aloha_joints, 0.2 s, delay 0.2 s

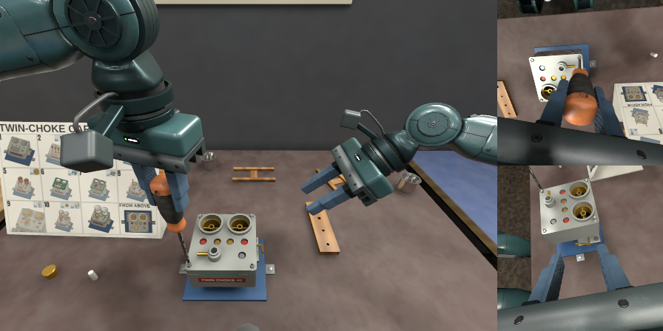R joints 95 62 -94 114 125 -55 -49, 415 -118 219, 1 72 -70, 100 0 1, 43. L joints 111 37 -82 119 115 -100 -112, 335 110 298, 1 0 -100, 30 95 1, 31. Torso joints 377. Base. Head 0 37. Camera 116 0 519, 80 0 -60, 0 -100 0
[1.938, 0.651, -1.428, 2.076, 2.002, -1.741, -1.962, 0.28, 1.666, 1.074, -1.646, 1.989, 2.175, -0.955, -0.847, 0.39, 0.377, 0.000, 0.000, 0.000, -0.002, 0.646]

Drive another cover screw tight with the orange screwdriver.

[2.063, 0.647, -1.564, 2.065, 2.061, -1.655, -1.052, 0.00, 1.668, 1.074, -1.645, 1.989, 2.176, -0.957, -0.846, 0.39, 0.376, 0.000, 0.000, 0.000, -0.002, 0.646]
